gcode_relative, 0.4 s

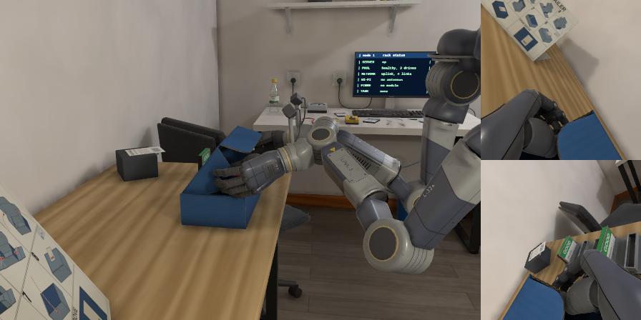R 606 -244 936, 92 31 -25, 28 -95 -15, 0, tips 14 39 125, 21 52 126, 4 55 125, -14 54 122, -28 50 109. L 607 -24 931, 91 -33 -27, -29 -94 17, 10, tips 14 -35 125, 22 -58 125, 3 -61 127, -13 -60 123, -27 -55 109. Base. Camera 391 929 1238, 17 -95 -27, -98 -18 -1

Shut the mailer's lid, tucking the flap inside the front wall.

T2 G91 G1 X0.0 Y0.0 Z0.0 A0.0 B0.0 C0.0 S51.3
T2 M100 (thumb) 1.1 16.5 -0.9
T2 M100 (index) -1.0 -17.1 -0.2
T2 M100 (middle) 1.1 -15.0 -1.2
T2 M100 (ring) 0.5 -19.6 -1.5
T2 M100 (little) -0.4 -20.4 0.4
